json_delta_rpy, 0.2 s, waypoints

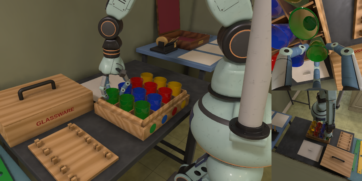R 375 107 98, 1 0 -100, 89 46 1, 53, tips 0 -33 146, 31 18 146, -31 18 147. Base. Camera -26 707 482, 40 -79 -46, -89 -46 3

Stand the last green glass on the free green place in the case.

{"arm": {"position": {"x": 0.0, "y": 0.0, "z": -0.6}, "rotation": {"roll": 0.0, "pitch": 0.1, "yaw": 0.0}, "grip": 0.44, "thumb": {"thumb_x": 0.0, "thumb_y": -7.0, "thumb_z": 0.0}, "index": {"index_x": 5.0, "index_y": 3.0, "index_z": 0.0}, "middle": {"middle_x": -5.0, "middle_y": 3.0, "middle_z": 0.0}}}
